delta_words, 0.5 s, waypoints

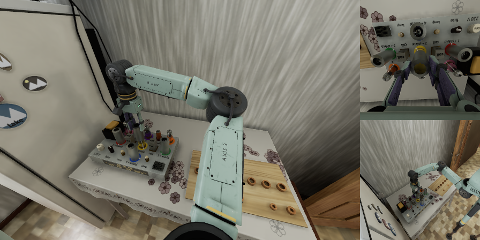R -201 368 425, 0 100 -1, -94 0 33, 41. Base. Head 20 38. Camera 565, 0 62 79, 100 0 0

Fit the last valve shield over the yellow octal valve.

R down 47 near 1 tipaway 0 close 10 B500500500
